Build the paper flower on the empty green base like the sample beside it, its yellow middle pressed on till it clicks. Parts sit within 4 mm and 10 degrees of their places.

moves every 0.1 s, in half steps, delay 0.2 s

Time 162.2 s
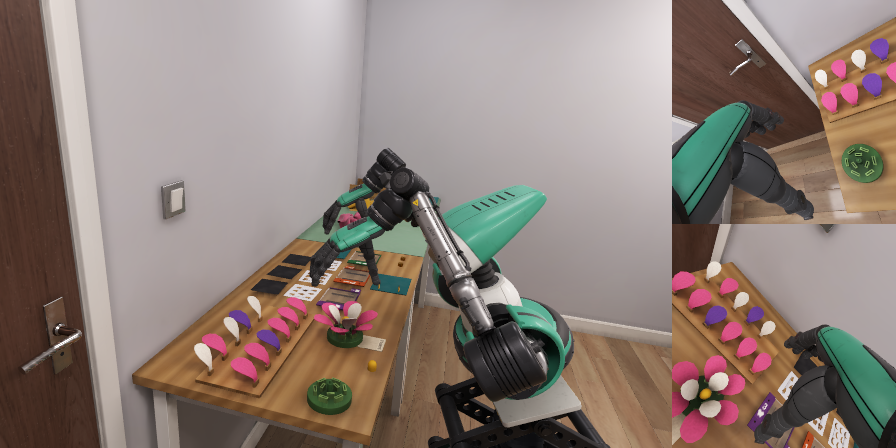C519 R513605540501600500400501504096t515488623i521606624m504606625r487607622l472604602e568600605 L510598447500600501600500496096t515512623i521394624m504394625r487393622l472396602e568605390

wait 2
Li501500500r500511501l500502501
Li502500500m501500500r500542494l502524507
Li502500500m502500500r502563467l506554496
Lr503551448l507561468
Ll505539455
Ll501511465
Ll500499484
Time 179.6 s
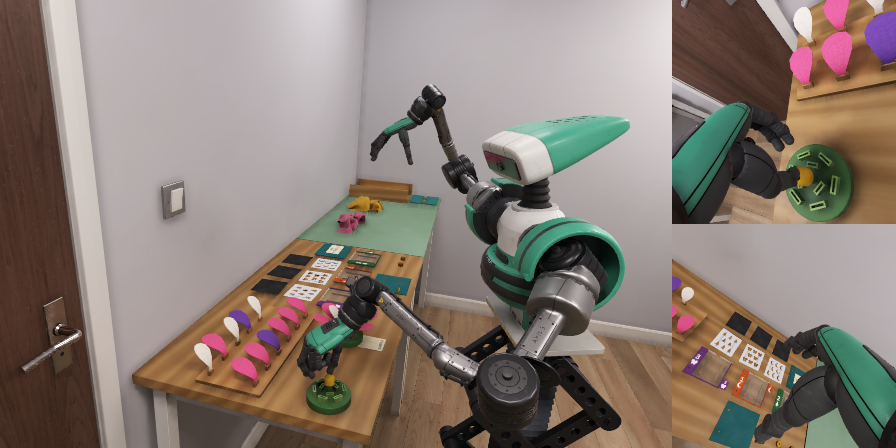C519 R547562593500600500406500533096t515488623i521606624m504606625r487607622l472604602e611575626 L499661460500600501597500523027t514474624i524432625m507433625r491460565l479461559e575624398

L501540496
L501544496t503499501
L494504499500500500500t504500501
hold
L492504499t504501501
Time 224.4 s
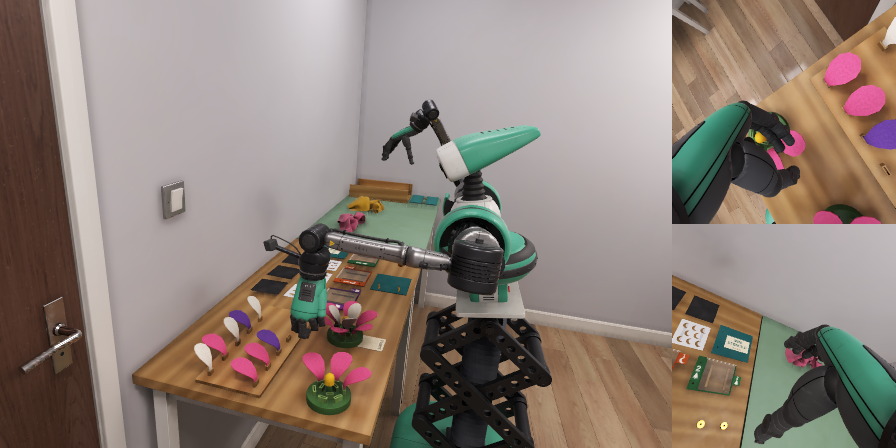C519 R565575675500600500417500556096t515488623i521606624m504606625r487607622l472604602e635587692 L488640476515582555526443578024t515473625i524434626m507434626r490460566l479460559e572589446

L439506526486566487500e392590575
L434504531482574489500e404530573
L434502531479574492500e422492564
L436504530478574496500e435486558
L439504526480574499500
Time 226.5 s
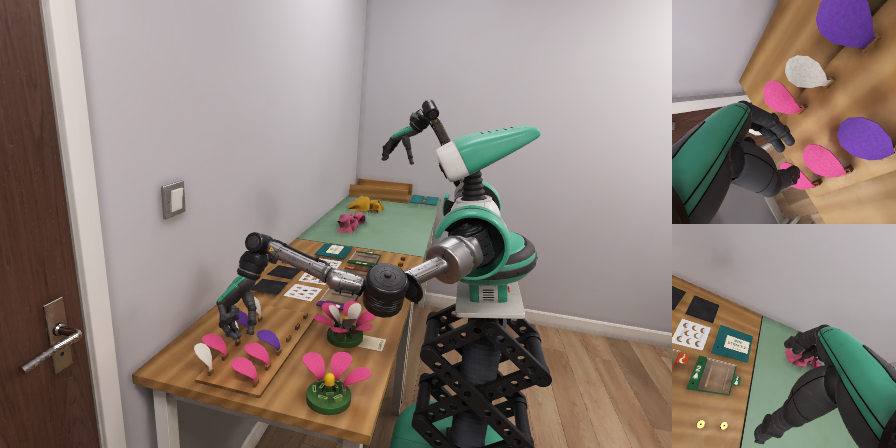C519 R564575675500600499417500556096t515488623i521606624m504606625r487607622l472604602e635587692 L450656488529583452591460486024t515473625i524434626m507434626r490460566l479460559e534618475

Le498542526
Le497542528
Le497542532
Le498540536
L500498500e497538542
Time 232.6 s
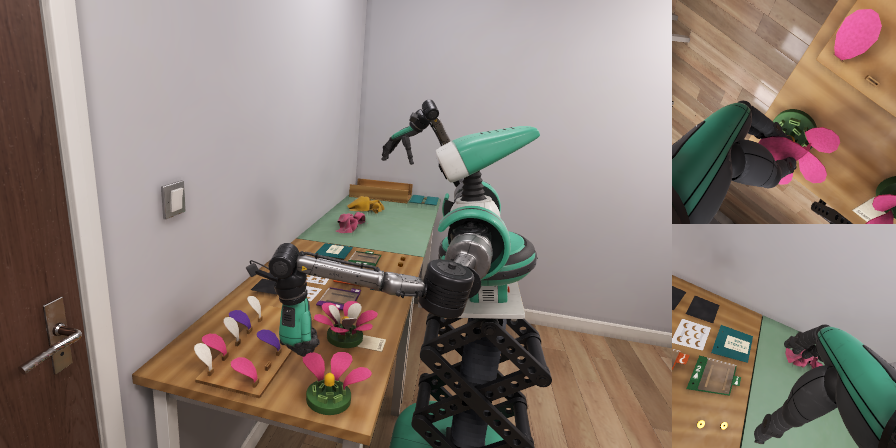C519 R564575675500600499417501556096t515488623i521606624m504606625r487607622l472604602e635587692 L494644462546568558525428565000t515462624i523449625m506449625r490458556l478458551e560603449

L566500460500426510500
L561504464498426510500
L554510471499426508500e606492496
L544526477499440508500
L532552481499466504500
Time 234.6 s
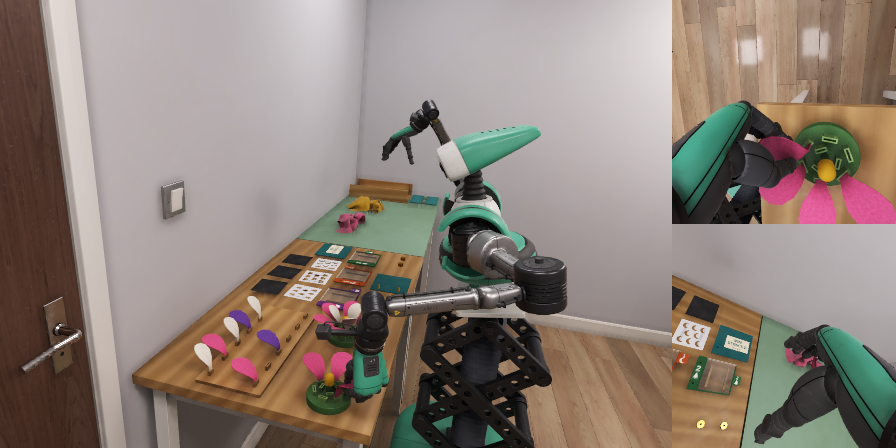C519 R565575675500600500417500556096t515488623i521606624m504606625r487607622l472604602e635587692 L514664451475571565475430567000t515462624i523449625m506449625r490458556l478458551e604596443

L498502498508500487500
L493504495514500480500
L487510492518500475500
L486512489518500475500
L491508494511500484500
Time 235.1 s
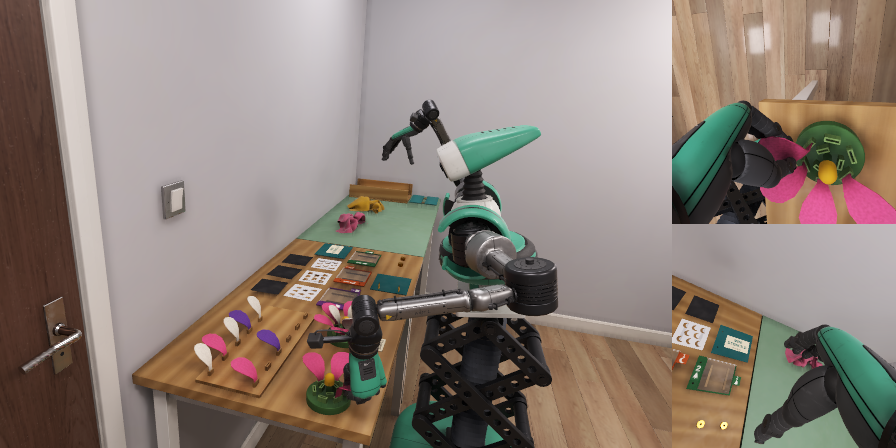C519 R565575675500600499417500556096t515488623i521606624m504606625r487607622l472604602e635587692 L514665451483569570467429562000t515462624i523449625m506448625r490458556l478458551e599597442

hold
L500500500500500500500
hold
hold
Lt499494498i500502499m500503499r500499500
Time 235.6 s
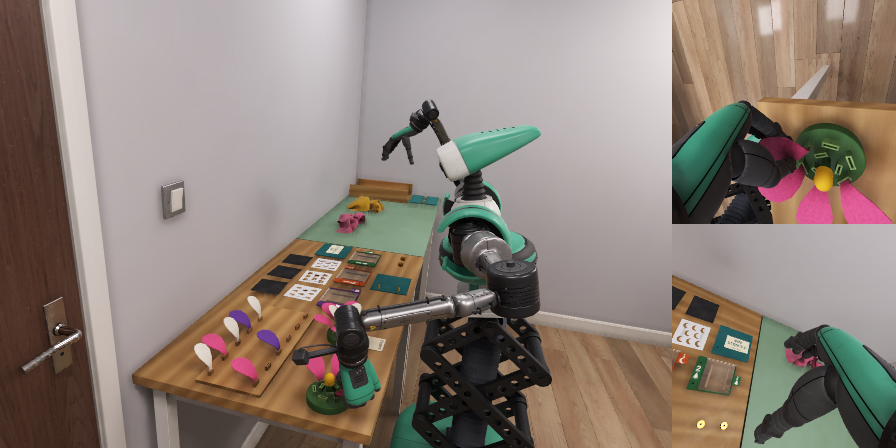C519 R565575675500600499417500556096t515488623i521606624m504606625r487607622l472604602e635587692 L513666450489565575460428557000t515462624i523449625m506449625r490458556l478458551e591598442

Lt500498500i500501500m500501500
Lt500501500i500499500m500499500r500501500
Lt500501500m500499500r500501500
Lt500502500i500498500m500498500
Lt500502500i500497500m500497500
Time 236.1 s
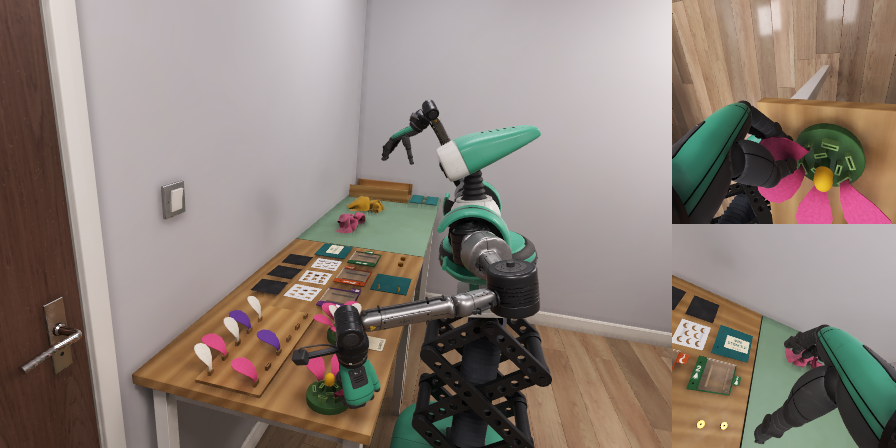C519 R564575675500600499417500556096t515488623i521606624m504606625r487607622l472604602e635587692 L513666450489565575460428557000t514463625i524448626m506448626r490458556l478458551e591598442

Lt500505500i500493500m500493500r500500501l500501501
Lt500508500i500489500m500489500r500502503l500500503
Lt501506500r500501506l500501504
Ll501503504
Lr500500503l501502504
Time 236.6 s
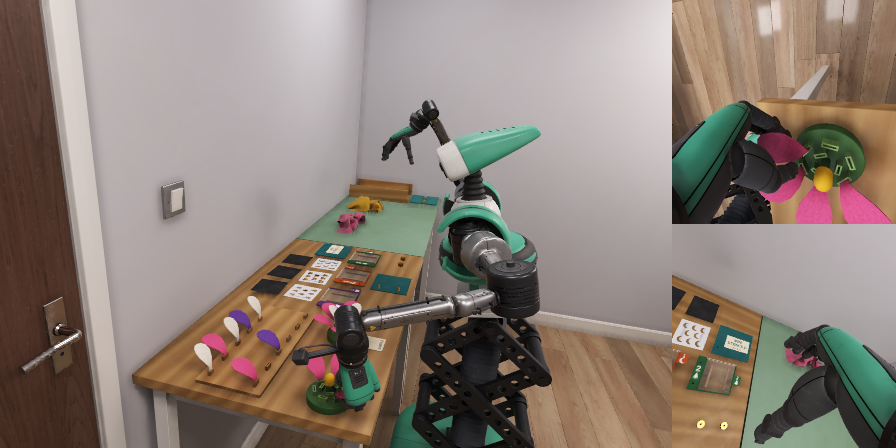C519 R564575675500600500417500556096t515488623i521606624m504606625r487607622l472604602e635587692 L513666450489565575460428557016t514469625i524439625m507438626r490460558l478459553e591598442

Lr500500502l501501504
L503498496502498498500r500500502
L514494478512492492500r500500502
L525490458519486485500r500500502l500500501
L536482445501488480500r500500502e500504500
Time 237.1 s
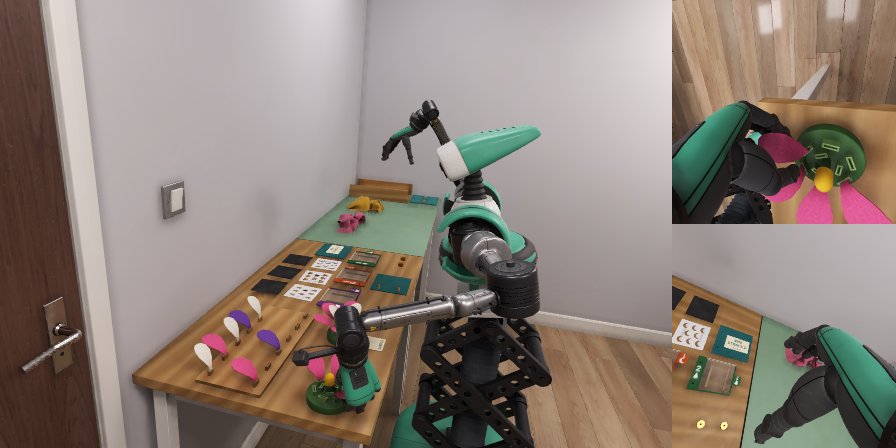C519 R564575675500600499417500556096t515488623i521606624m504606625r487607622l472604602e635587692 L513666449489564576459427555021t515471625i524436626m507435626r490460564l479461559e591598442

L538474446479494478500
L526448464477498482500
L510426488486500489500
L502416500493502495500
L500420502494500497500e500482502
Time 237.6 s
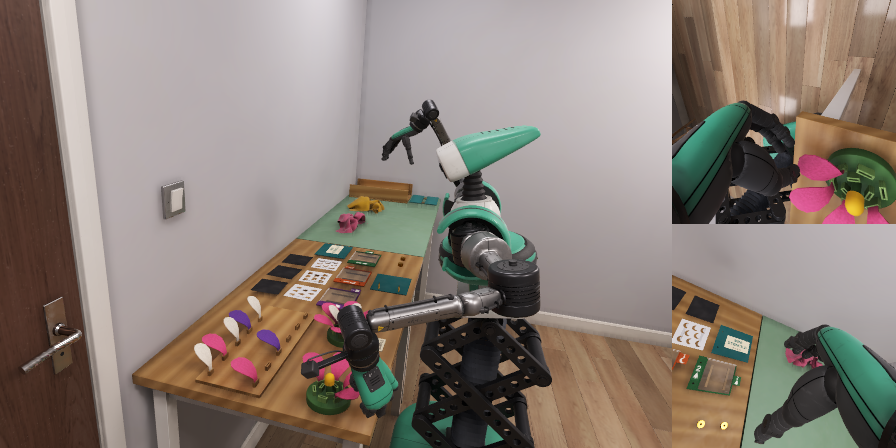C519 R564575675500600500417500556096t515488623i521606624m504606625r487607622l472604602e635587692 L521658438493569572444438555021t515471625i524436626m507435626r490460566l479461560e591598442

L500432500496500497500e497474504
L500450500e495476503
L500472500
L500490500500500500500
hold
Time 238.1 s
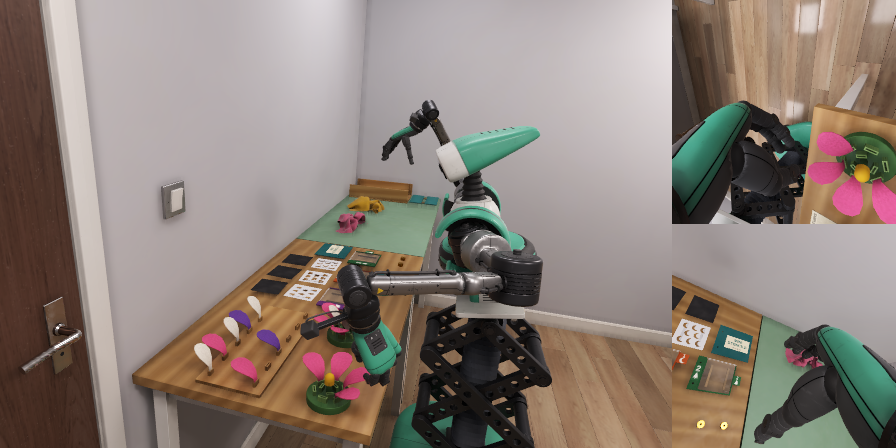C519 R564575675500600499417500556096t515488623i521606624m504606625r487607622l472604602e635587692 L521641438495572569443441557021t515471625i524436626m507435626r490460566l479461560e591593443

hold
B499503496
B498508485
B496516469
B495524453
B494531440
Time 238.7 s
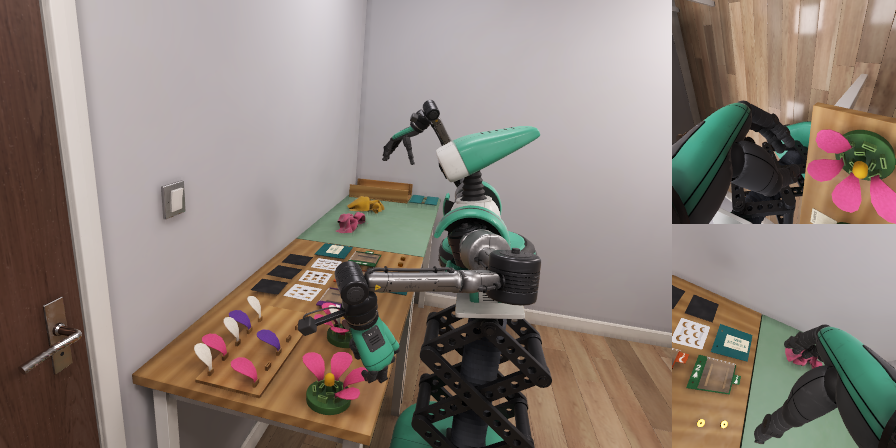C519 R566575676500600499418501557096t515488623i521606624m504606625r487607622l472604602e637587690 L519641439496572569444441558021t515471625i524436626m507435626r490460566l479461560e589592442

B494536432
B493538427
B494537427
B494534432
B495530441
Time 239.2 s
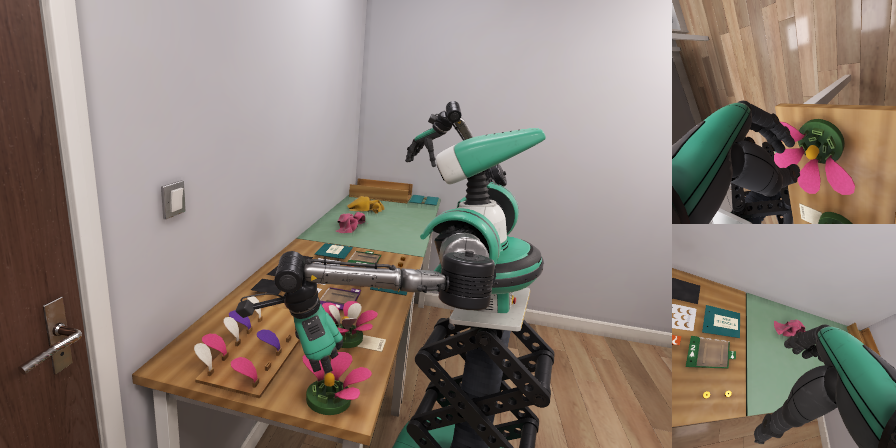C519 R589575668500600499432500573096t515488623i521606624m504606625r487607622l472604602e661587669 L493641447511572569457441569021t515471625i524436626m507435626r490460566l479461560e562592436

B495524453
B497516468
B498507485
hold
L503496505
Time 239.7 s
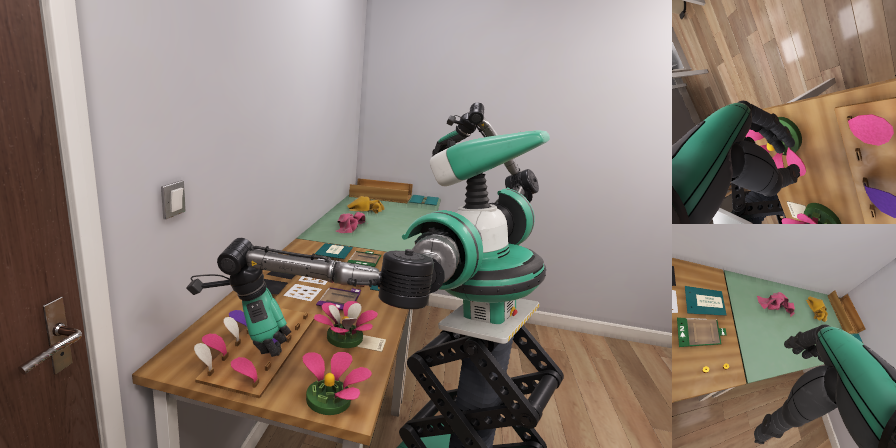C519 R607574659500600500447500585096t515488623i521606624m504606625r487607622l472604602e678587646 L470641460524572565471441576021t515471625i524436626m507435626r490460566l479461560e536592436

hold
hold
hold
L484498509497516508500t500501500i500498500m500498500e491492507
L469496525493534515500e479482515
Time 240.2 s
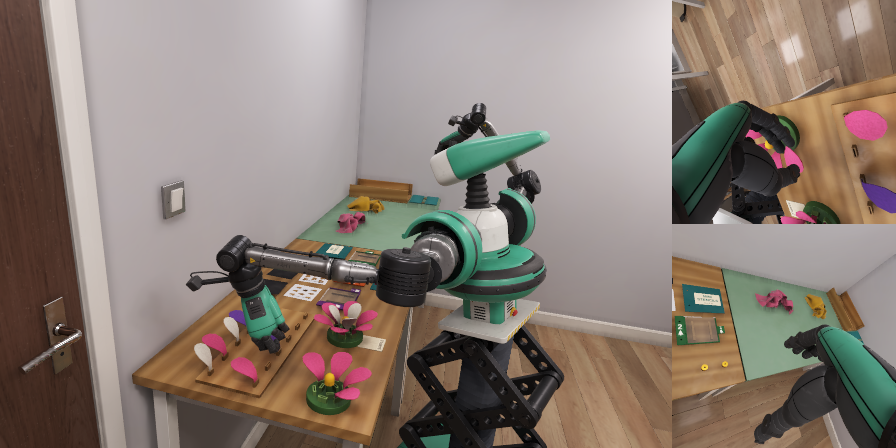C519 R608575659500600499448500585096t515488623i521606624m504606625r487607622l472604602e679587645 L470641461524572565472441576021t515471625i524436626m507435626r490460566l479461560e536592436

L455496539492552521500e470486519
L448496544491560527500
L442496545495566532500
L441496547499568532500
L441496547505570533500
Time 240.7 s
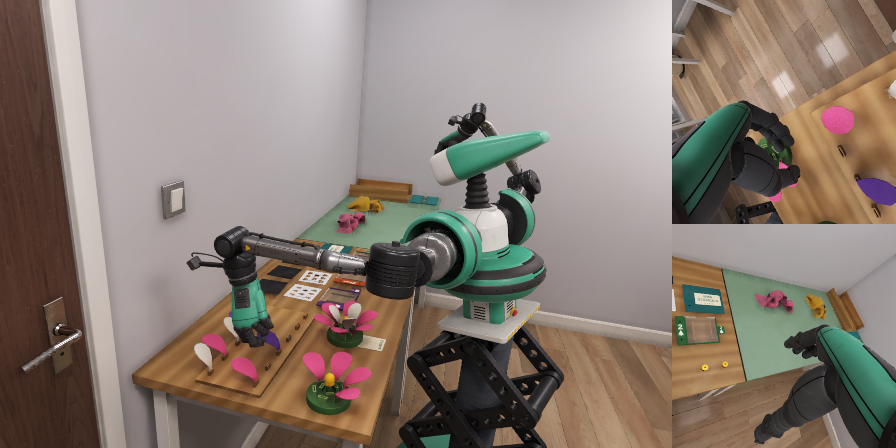C519 R608575659500600499448500585096t515488623i521606624m504606625r487607622l472604602e679587645 L462641467533579552506444583024t515472625i524434626m507433626r490460566l479461560e530590440

L441498549507570532500
L439500547505570521500
L439504548498568510500
L437508550488568500500
L436510552479570494500
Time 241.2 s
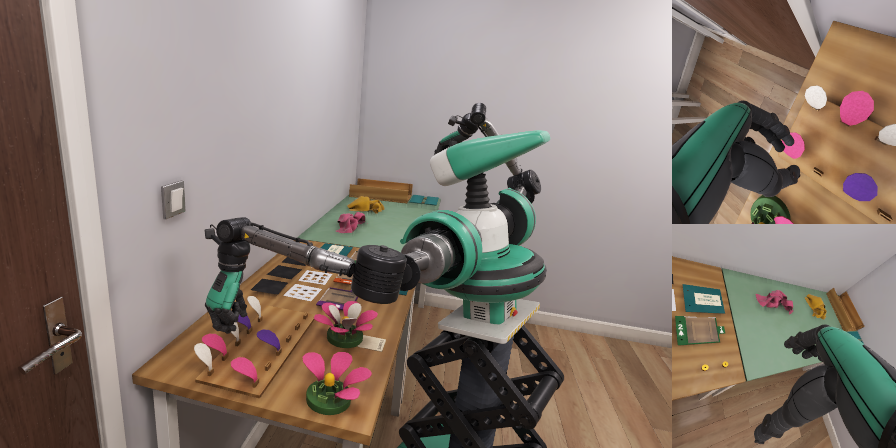C519 R608575659500600499448500585096t515488623i521606624m504606625r487607622l472604602e679587645 L447640478537588531565452559024t515472625i524434626m507433626r490460566l479461560e523594443

L440512555471570493500
L442512555468570497500
L446512554467570501500
L451516550469568503500e469512566
L456530541473558506500
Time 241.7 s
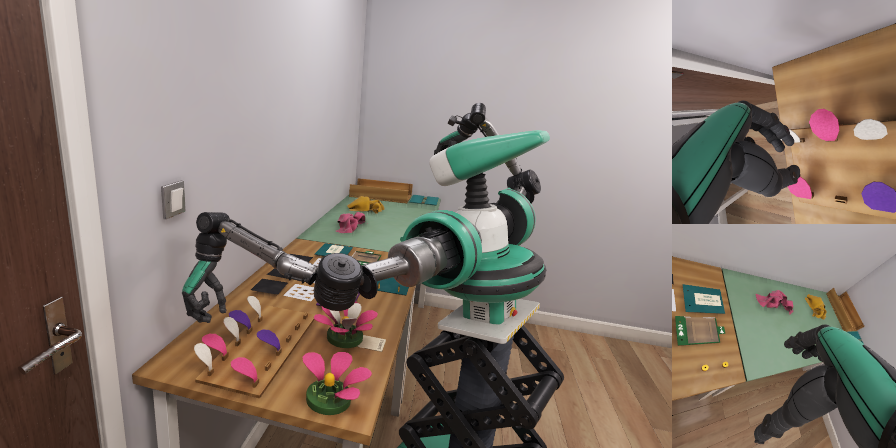C519 R608575659500600499448500585096t515488623i521606624m504606625r487607622l472604602e679587645 L431643489547587487588456519024t515472625i524434626m507433626r490460566l479461560e505608463

L464542532481544507500
L481552519489524504500
L493550507
L500532500
L500512498502500502500
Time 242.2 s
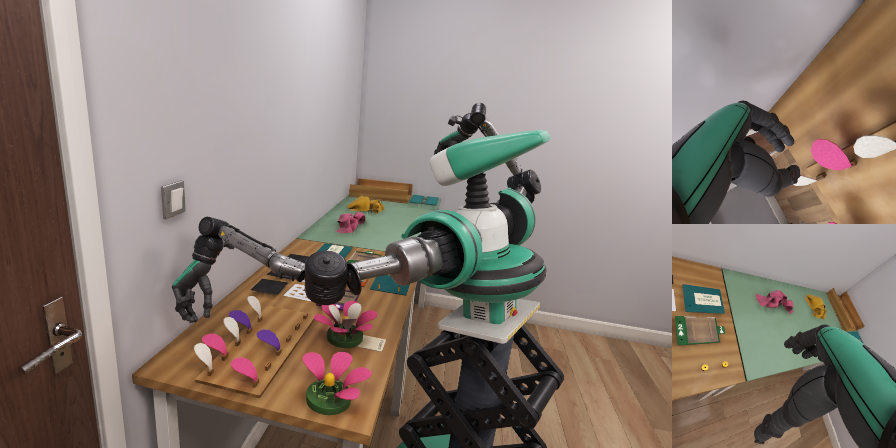C519 R608575659500600499448500585096t515488623i521606624m504606625r487607622l472604602e679587645 L421652497531582452590459487024t515472625i524434626m507433626r490460566l479461560e500612475

hold
L500498500
hold
hold
L500498502
